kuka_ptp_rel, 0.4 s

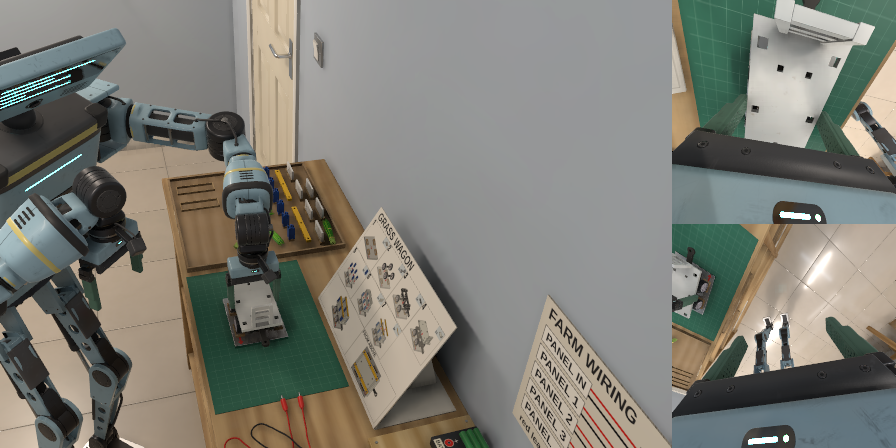R joints 114 38 -67 100 -80 115 -115, 458 -195 330, 0 0 -100, 0 -100 0, 110. L joints 107 22 -103 76 93 -77 6, 559 130 74, 0 0 -100, -73 -68 0, 95. Torso joints 474. Base. Camera 1216 -944 1220, -32 74 -59, 91 42 5

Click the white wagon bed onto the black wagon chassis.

L: PTP_REL {A1 -0.30, A2 -0.10, A3 -0.03, A4 -0.24, A5 -0.18, A6 0.19, A7 -0.09}
L: GRIP(85.7)
